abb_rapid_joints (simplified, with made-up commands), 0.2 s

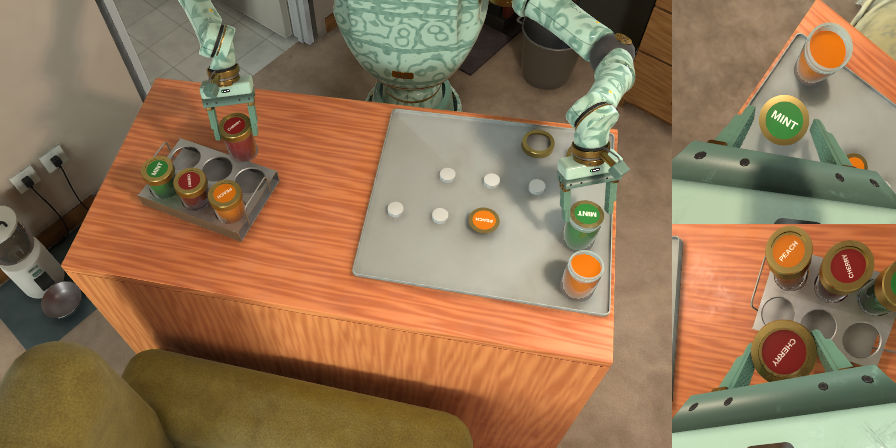R joints 142 57 -125 104 -100 73 4, 578 -304 139, 40 13 -91, 30 -95 -1, 74. L joints 89 55 -56 77 97 -111 -108, 643 467 110, 38 17 -91, 38 -93 -1, 78. Torso joints 236. Base. Camera 1493 249 1297, -51 -20 -84, -23 97 -9
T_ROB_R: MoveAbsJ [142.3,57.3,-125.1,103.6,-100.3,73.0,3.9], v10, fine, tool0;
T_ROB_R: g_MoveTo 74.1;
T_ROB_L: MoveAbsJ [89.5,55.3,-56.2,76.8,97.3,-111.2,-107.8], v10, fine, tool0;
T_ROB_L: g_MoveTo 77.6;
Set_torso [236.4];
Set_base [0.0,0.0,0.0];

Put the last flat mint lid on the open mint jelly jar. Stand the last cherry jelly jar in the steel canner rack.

T_ROB_R: MoveAbsJ [139.9,56.0,-123.5,96.9,-105.7,76.8,11.8], v300, fine, tool0;
T_ROB_R: g_MoveTo 63.5;
T_ROB_L: MoveAbsJ [89.6,55.4,-56.1,76.9,97.5,-111.3,-107.7], v10, fine, tool0;
Set_base [-0.1,0.0,0.0];
